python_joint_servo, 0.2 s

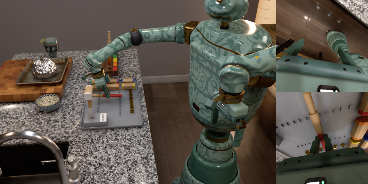R joints 85 40 -92 66 135 -113 79, 509 -306 50, -29 7 -95, -28 -96 1, 17. L joints 18 135 -13 127 153 -81 41, 297 402 273, 0 0 -100, 0 -100 0, 110. Torso joints 386. Base. Camera 776 964 837, -28 -81 -52, -94 34 -2
right.servo_j([1.481, 0.704, -1.612, 1.157, 2.350, -1.965, 1.378])
right.gripper.move(0.017)
left.servo_j([0.314, 2.359, -0.235, 2.214, 2.662, -1.420, 0.724])
left.gripper.move(0.110)
torso.move(0.386)
base.move(0.000, 0.000, 0.000)

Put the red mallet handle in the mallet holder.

right.servo_j([1.543, 0.820, -1.601, 1.355, 2.236, -1.906, 1.455])
right.gripper.move(0.000)
